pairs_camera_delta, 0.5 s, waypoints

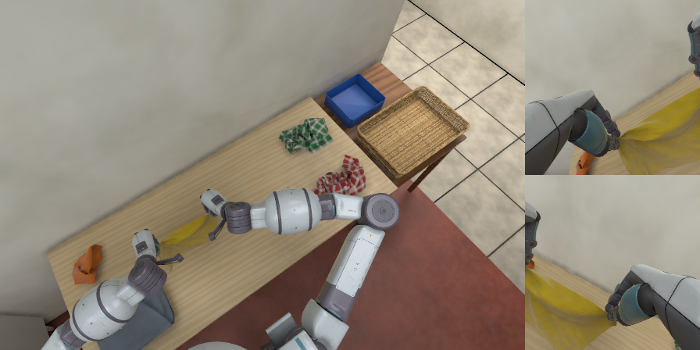R -196 135 1251, -17 37 91, -57 -79 22, 0, tips 19 55 153, 30 65 155, 3 60 154. L -396 258 1195, -6 29 95, 56 80 -21, 0, tips 20 -47 154, 31 -63 155, 3 -60 154. Base. Camera 1500, -4 -43 -90

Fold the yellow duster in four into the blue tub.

R: position x=+0 y=+0 z=+0 rotation rx=+0.1 ry=+0.1 rz=+0.0 grip=+1 thumb thumb_x=+7 thumb_y=+37 thumb_z=-18 index index_x=-1 index_y=-24 index_z=-12 middle middle_x=+3 middle_y=-11 middle_z=-6 | L: position x=+0 y=+0 z=+0 grip=+1 thumb thumb_x=+6 thumb_y=-39 thumb_z=-18 index index_x=-2 index_y=+25 index_z=-12 middle middle_x=+4 middle_y=+11 middle_z=-6 | base forward=+0 left=+0 turn_left=+0.0
